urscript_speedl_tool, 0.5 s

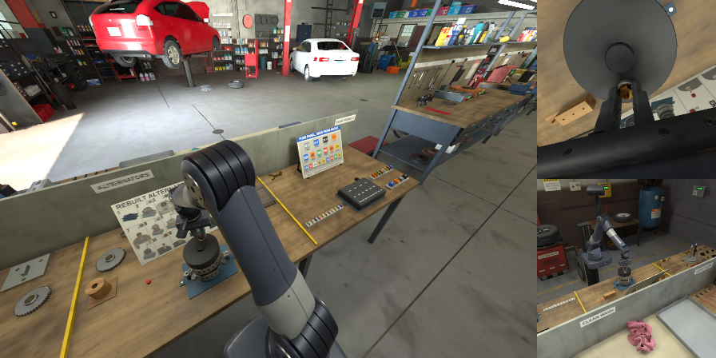R -270 623 411, 1 100 0, -96 1 -28, 16. Base. Camera 821, 0 63 78, 100 0 0

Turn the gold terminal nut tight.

speedl(in_tool([0.000, 0.000, 0.000, -0.01, 0.01, 1.41]), a=5)
rq_move(255)
set_base([0.000, 0.000, 0.000])
